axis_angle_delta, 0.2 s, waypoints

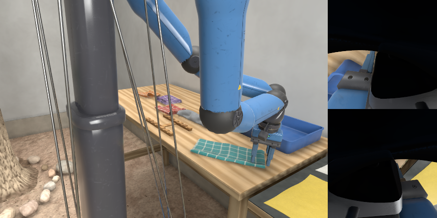R 420 -138 29, -2 5 -100, 57 -82 -6, 41. L 501 -82 29, -5 5 -100, -57 82 6, 41. Base. Camera -290 -582 478, 52 79 -32, 84 -54 1

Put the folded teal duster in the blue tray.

right position: 0.1 -0.2 -0.8
left position: 0.1 -0.2 -0.8; rotation: -0.55 -0.83 0.00 0.1
base: 0.0 0.0 0.0
